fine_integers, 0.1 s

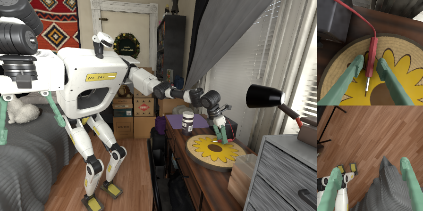R 497 -442 1021, 0 0 -100, 0 -100 0, 124. L 884 242 829, 28 30 -91, 74 -67 1, 29. Camera 1020 -536 1225, -57 77 -29, 80 60 3
49718,-44194,102132,31407,14,-44,12400,88446,24221,82909,-26729,-11800,-5748,2886

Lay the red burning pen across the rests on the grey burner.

49724,-44187,102135,31408,16,-46,12400,88493,24160,82970,-26722,-11775,-5720,823
